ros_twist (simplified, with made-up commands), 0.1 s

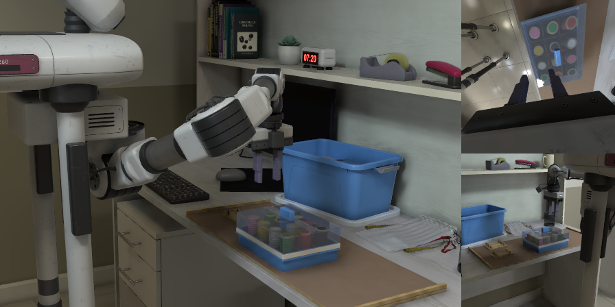R 595 -62 210, 1 0 -100, 100 1 1, 40. Base. Camera -170 -1272 579, 47 86 -22, 88 -48 1

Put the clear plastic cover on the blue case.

finished: true
